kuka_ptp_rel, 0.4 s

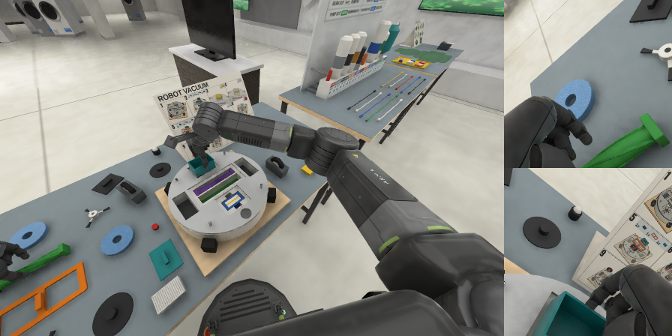R joints 81 10 -78 80 56 -70 41, 544 80 943, -6 0 -100, 87 50 -5, 32, tips 16 14 124, 15 77 126, 6 45 62, -10 43 56, -22 41 51. L joints 87 108 -108 113 51 -41 53, 317 567 861, 0 0 -100, -88 -47 0, 26, tips 15 -19 125, 16 -76 126, 6 -44 74, -10 -41 66, -22 -40 59. Torso joints 291. Base. Head -11 46. Camera 90 -13 1380, 65 -14 -75, -20 -98 1

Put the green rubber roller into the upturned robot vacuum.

R: PTP_REL {A1 0.58, A2 0.02, A3 -1.20, A4 -0.98, A5 0.84, A6 1.31, A7 -0.22}
R: GRIP(16.8)
L: PTP_REL {A1 1.25, A2 -1.04, A3 -3.70, A4 -1.03, A5 -2.84, A6 1.68, A7 2.42}
L: GRIP(13.4)
L: SET_thumb({thumb_x -0.9, thumb_y -6.8, thumb_z 0.0})
L: SET_index({index_x -0.9, index_y 9.3, index_z 0.0})
